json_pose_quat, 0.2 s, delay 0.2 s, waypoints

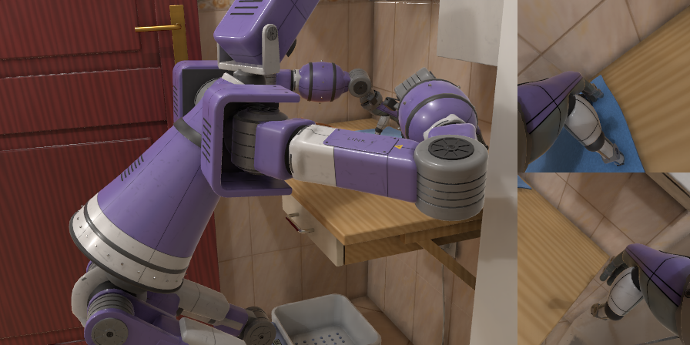R 527 -131 895, 14 4 -99, 96 24 14, 43, tips 15 18 124, 21 76 125, 4 76 125, -12 76 122. L 668 375 796, 1 0 -100, -100 0 -1, 96, tips 15 11 123, 21 -103 125, 4 -104 125, -12 -106 122. Base. Camera -138 -1025 1268, 25 91 -33, 96 -28 -5
{"right": {"position": [0.527, -0.131, 0.895], "rotation": [0.043, 0.614, 0.786, 0.056], "gripper": 0.043, "thumb": [0.015, 0.018, 0.124], "index": [0.021, 0.076, 0.125], "middle": [0.004, 0.076, 0.125], "ring": [-0.012, 0.076, 0.122]}, "left": {"position": [0.668, 0.375, 0.796], "rotation": [0.001, -0.709, 0.706, -0.003], "gripper": 0.096, "thumb": [0.015, 0.011, 0.123], "index": [0.021, -0.103, 0.125], "middle": [0.004, -0.104, 0.125], "ring": [-0.012, -0.106, 0.122]}, "base": [0.000, 0.000, 0.000]}

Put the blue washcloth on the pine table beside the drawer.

{"right": {"position": [0.528, -0.131, 0.895], "rotation": [0.046, 0.610, 0.789, 0.060]}, "left": {"position": [0.669, 0.373, 0.795], "rotation": [0.001, -0.708, 0.706, -0.003], "gripper": 0.095, "thumb": [0.016, 0.007, 0.124], "index": [0.021, -0.108, 0.123], "middle": [0.004, -0.105, 0.125]}}
